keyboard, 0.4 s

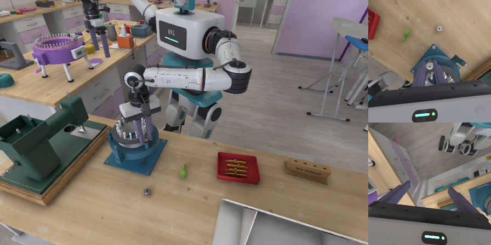R -446 382 1062, 0 100 0, 66 0 -75, 128. L -141 523 532, 0 100 -1, -84 0 -54, 22. Base. Camera 685, 1 64 77, 100 -2 0

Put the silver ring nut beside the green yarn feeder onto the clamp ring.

L> r1 e46 x22
